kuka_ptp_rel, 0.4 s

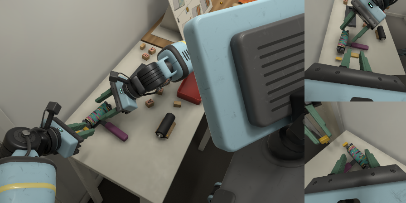R joints 128 26 -92 99 -121 46 30, 642 19 82, 58 53 -62, 76 -62 19, 57. L joints 148 34 -123 75 -14 61 -83, 616 117 110, -7 -77 -63, -100 9 0, 25. Torso joints 267. Base. Camera 289 324 705, 29 -54 -79, -85 -52 5

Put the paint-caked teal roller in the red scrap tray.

R: PTP_REL {A1 -0.21, A2 0.80, A3 0.04, A4 -8.25, A5 24.72, A6 -6.45, A7 -35.78}
L: PTP_REL {A1 -0.29, A2 -0.05, A3 -0.02, A4 -0.08, A5 0.00, A6 -0.08, A7 -0.15}
L: GRIP(0.3)
SET_torso({t1 1.8})
